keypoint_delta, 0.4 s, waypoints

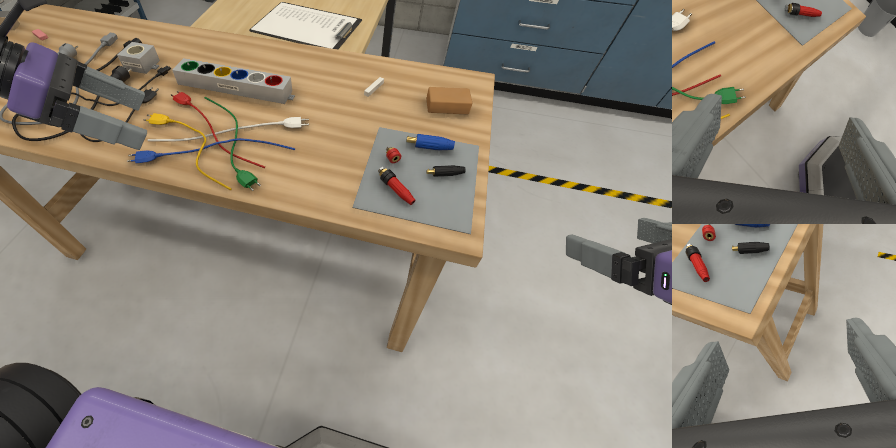R 353 395 260, -16 63 76, 97 -3 23, 94. L -277 326 415, 73 65 20, 36 -11 -93, 94. Camera 575, 0 81 58, 100 0 0

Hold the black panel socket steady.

R500501500 L592512501489513576449519503
